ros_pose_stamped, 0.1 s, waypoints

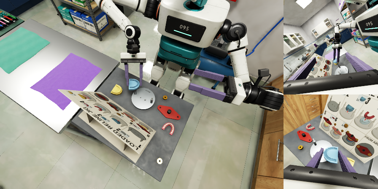R 476 -127 115, 57 30 -77, 46 -89 0, 61. L 435 143 295, 4 -99 -12, -91 1 -42, 128. Base. Camera 796 86 736, -40 -21 -89, -46 89 0
right_pose: {position: {x: 0.4762, y: -0.1272, z: 0.1150}, orientation: {x: -0.913, y: -0.223, z: -0.332, w: 0.083}}
right_gripper: {position: 0.0614}
left_pose: {position: {x: 0.4355, y: 0.1431, z: 0.2948}, orientation: {x: 0.414, y: -0.622, z: 0.568, w: 0.346}}
left_gripper: {position: 0.1280}
base: {forward: 0.0000, left: 0.0000, turn_left: 0.000}

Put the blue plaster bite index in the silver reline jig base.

right_pose: {position: {x: 0.4777, y: -0.1176, z: 0.1167}, orientation: {x: -0.894, y: -0.290, z: -0.325, w: 0.107}}
right_gripper: {position: 0.0514}
left_pose: {position: {x: 0.4358, y: 0.1422, z: 0.2947}, orientation: {x: 0.414, y: -0.622, z: 0.567, w: 0.346}}
base: {forward: 0.0001, left: 0.0000, turn_left: 0.000}
